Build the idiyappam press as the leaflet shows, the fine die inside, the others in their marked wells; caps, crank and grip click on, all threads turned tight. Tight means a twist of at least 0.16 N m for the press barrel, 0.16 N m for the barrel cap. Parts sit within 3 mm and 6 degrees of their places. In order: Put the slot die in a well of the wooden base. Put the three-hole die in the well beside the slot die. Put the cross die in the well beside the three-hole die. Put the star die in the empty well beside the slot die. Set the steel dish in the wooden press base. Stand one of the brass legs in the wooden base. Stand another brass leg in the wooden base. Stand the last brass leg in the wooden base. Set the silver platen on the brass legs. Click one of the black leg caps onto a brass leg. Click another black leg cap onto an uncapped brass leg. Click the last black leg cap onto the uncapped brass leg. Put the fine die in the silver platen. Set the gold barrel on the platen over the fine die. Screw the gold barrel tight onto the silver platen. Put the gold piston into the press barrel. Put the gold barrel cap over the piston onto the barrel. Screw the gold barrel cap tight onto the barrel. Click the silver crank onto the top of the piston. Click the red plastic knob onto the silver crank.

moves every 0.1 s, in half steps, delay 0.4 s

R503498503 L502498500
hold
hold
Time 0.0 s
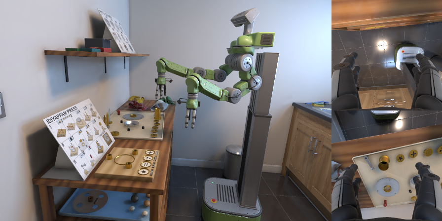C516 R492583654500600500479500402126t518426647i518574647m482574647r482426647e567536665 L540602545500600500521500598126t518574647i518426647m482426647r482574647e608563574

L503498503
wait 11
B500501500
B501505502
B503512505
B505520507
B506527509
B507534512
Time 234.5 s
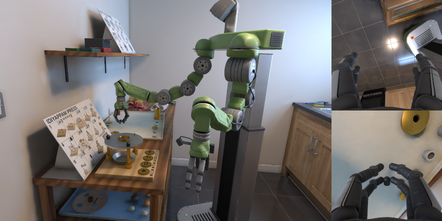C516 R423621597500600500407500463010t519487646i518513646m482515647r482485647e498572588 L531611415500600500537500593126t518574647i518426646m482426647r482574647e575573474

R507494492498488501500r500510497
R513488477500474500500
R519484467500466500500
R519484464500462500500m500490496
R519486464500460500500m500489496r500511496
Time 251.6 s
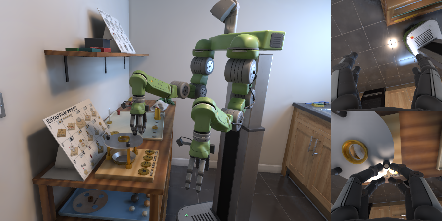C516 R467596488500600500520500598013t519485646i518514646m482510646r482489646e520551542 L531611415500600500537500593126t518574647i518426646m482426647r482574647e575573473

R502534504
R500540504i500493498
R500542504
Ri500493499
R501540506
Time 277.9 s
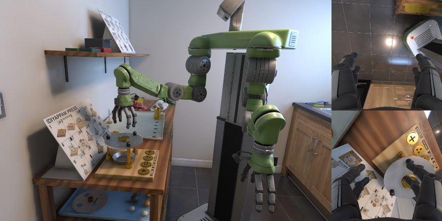C516 R447590498499600499574500433094t518443647i518553647m482553647r482448647e510553536 L576611393500600500505500600126t518574647i518426646m482426647r482574647e598573463

R483498616t500508500e494506537
R487502616t500500499i500493499m500493499r500506499e496506537
R491502615t500500499i500499500m500499500r500501500e498504537
R499506616t500502500i500498500m500498500r500503500e502506536
R505510615t500504500i500502500m500502500r500498500e506506536
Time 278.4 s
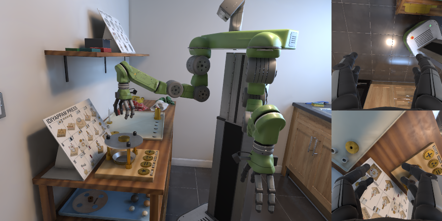C516 R441588531500600499574500433069t518456647i518541647m482541647r482459647e511552548 L576611393500600500505500600126t518574647i518426646m482426647r482574647e598573463

R513512615r500499500e510508535
R521514612e510516535 Le500498500
R529516611e513520532 Le500496500
R534518608e517516532 Le500496500
R540518607
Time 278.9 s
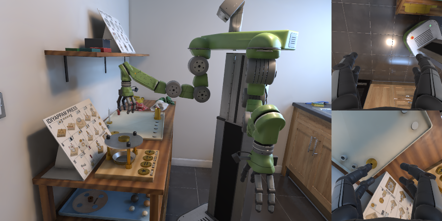C516 R440590561500600499575500433063t518460647i518539647m482538647r482462646e512553558 L575611393500600500505500600126t518574647i518426646m482426647r482574647e598573463

R546518606
R550516603
R552516603
R553516601
R557516600
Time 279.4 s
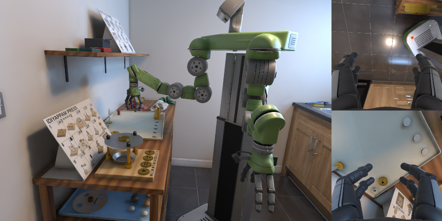C516 R448595590500600499575500433063t518460647i518539647m482539646r482461646e516557567 L575611394500600500505500600126t518574647i518426646m482426647r482574647e598573463

R557514600
R559514600
R559514600
R559512600
R559512598502502498500
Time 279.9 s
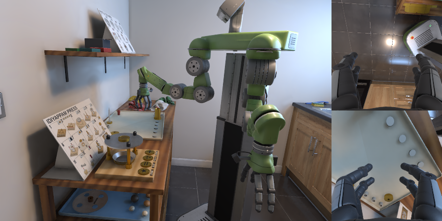C516 R460599614500600499575500433063t518460647i518539647m482539646r482461646e522559574 L575611394500600500505500600126t518574647i518426646m482426647r482574647e598573463

R561512597
R558510592502500500500
R550510583
R537508561
R525506538
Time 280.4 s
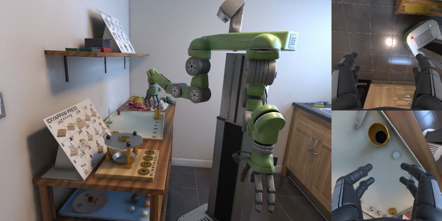C516 R475603640500600499574499433063t518460647i518539647m482539646r482461646e524559584 L575611394500600500505500600126t518574647i518426646m482426647r482574647e598573463

R513502516
hold
hold
hold
hold
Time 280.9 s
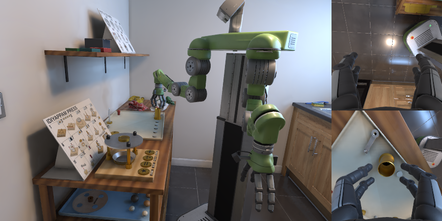C516 R487606659500600499574499433063t518460647i518539647m482539646r482461646e525559595 L576611394500600500505500600126t518574647i518426646m482426647r482574647e598573463

hold
hold
R502498498
hold
hold
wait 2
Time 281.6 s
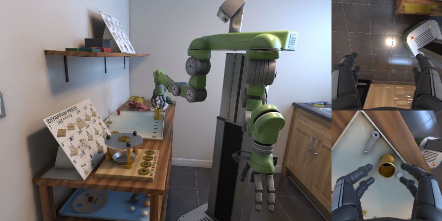C516 R487606659500600500574500433063t518460647i518539647m482539646r482461646e525559595 L575611394500600500505500600126t518574647i518426646m482426647r482574647e598573463

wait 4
R500512498t500505500i500495500m500495500r500505500
R500526498
R499538496t500505500i500495500m500495500r500505500
R500540498t500505500i500495500m500495500r500505500
R502536498t500505500i500495500m500495500r500505500
R502524500t500505500i500495500m500495500r500505500
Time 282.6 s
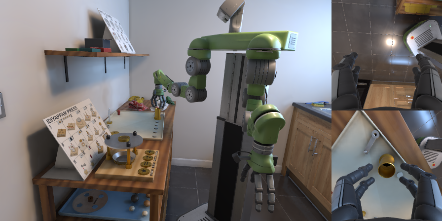C516 R486607659500600500574500433059t518463647i518538647m482537646r482463646e525560594 L575611394500600500505500600126t518574647i518426646m482426647r482574647e598573463

R502512500t500505500i500495500m500495500r500505500
R502504500t500505500i500495500m500495500r500505500
Rt500505500i500495500m500495500r500505500
Rt500505500i500495500m500495500r500505500
Rt500505500i500495500m500495500r500505500
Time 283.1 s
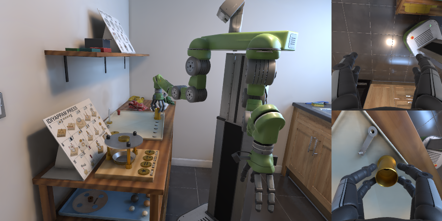C516 R486616659500600500574500433045t518470647i518531647m482530646r482470647e525565594 L575611394500600500505500600126t518574647i518426646m482426647r482574647e598573463

Rt500502500i500495500m500495500r500505500
Ri500499500m500499500r500501500
Rt500510497i500487496m500487496r500513496
Rt500518493i500475490m500475490r500525490
Rt500524490i500467485m500467485r500533485
hold
Rm500469486
